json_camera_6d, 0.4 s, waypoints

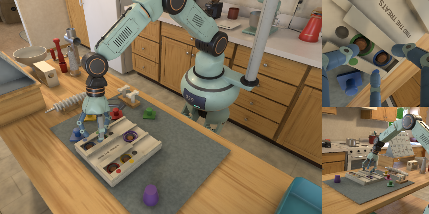R -231 98 772, -7 94 34, -49 27 -83, 56, tips 0 -36 147, 31 18 146, -31 18 147. Base. Camera 626, 3 -79 -61
{"arm": {"position": [-0.231, 0.098, 0.772], "rotation": [0.871, 0.226, -0.436, -0.486, 0.267, -0.832], "gripper": 0.056, "thumb": [0.000, -0.036, 0.147], "index": [0.031, 0.018, 0.146], "middle": [-0.031, 0.018, 0.147]}, "base": [0.000, 0.000, 0.000]}

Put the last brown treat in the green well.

{"arm": {"position": [-0.243, 0.102, 0.769], "rotation": [0.750, 0.420, -0.511, -0.594, 0.088, -0.800], "gripper": 0.056, "thumb": [0.000, -0.036, 0.147], "index": [0.031, 0.018, 0.146], "middle": [-0.031, 0.018, 0.147]}, "base": [0.000, 0.000, 0.000]}
